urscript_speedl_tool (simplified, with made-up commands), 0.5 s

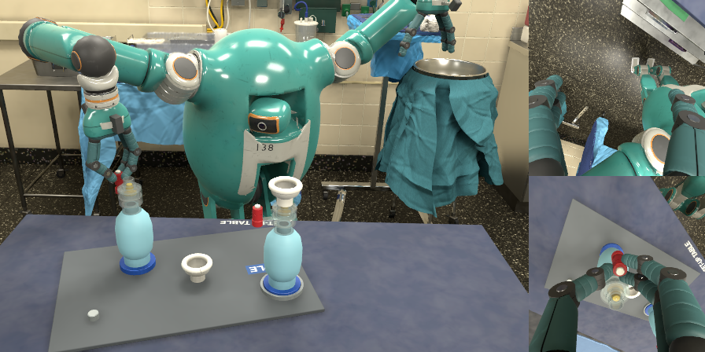R -282 448 923, 4 100 7, 69 -8 72, 6, tips 0 -11 144, 12 13 146, -12 10 145. L 418 286 1346, 0 100 0, -90 -1 -43, 126, tips 0 75 145, 12 -74 147, -12 -74 147. Base. Camera 647, 1 44 90, 100 -1 0

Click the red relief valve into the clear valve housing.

right: speedl(in_tool([0.000, 0.001, -0.006, 0.00, 0.00, 0.00]), a=5)
right: rq_move(255)
right: set_thumb([0.000, 0.009, -0.005])
right: set_index([0.000, -0.008, -0.006])
right: set_middle([0.000, -0.008, -0.006])
left: speedl(in_tool([0.000, 0.000, 0.000, 0.00, 0.00, 0.00]), a=5)
left: rq_move(0)
left: set_thumb([0.000, 0.000, 0.000])
left: set_index([0.000, 0.000, 0.000])
left: set_middle([0.000, 0.000, 0.000])
set_base([0.000, 0.000, 0.000])
